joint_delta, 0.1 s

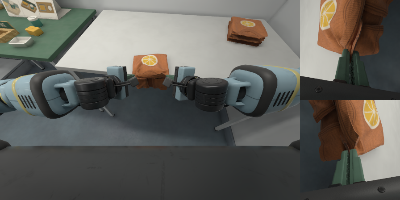R joints 121 43 -101 135 -159 68 9, 518 -82 834, 76 34 -55, 59 -1 81, 2. L joints 108 43 -87 134 -158 72 -2, 523 80 830, 76 -34 -56, -59 1 -81, 4. Torso joints 283. Base. Head 0 60. Camera 217 0 1167, 50 0 -87, 0 -100 0

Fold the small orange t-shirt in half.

R500500500500499500500500 L500500500500498500500499 B500500500
